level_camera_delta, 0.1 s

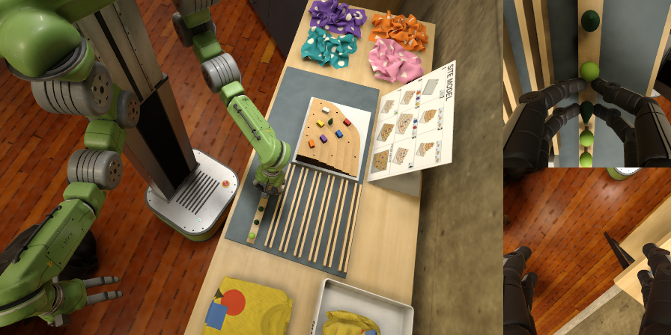R -394 807 18, 0 100 0, 91 0 41, 126, tips 18 -74 147, 18 74 147, -18 74 147, -18 -74 147. L 73 986 392, -1 100 -1, -95 0 31, 4, tips 19 12 145, 18 -8 144, -18 -15 146, -18 15 146. Base. Camera 1028, 1 90 43, 100 -1 0

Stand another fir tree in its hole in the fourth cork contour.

R500500500 L500492501500500500499t500501501i500498501m500504499r500496499 B500500500
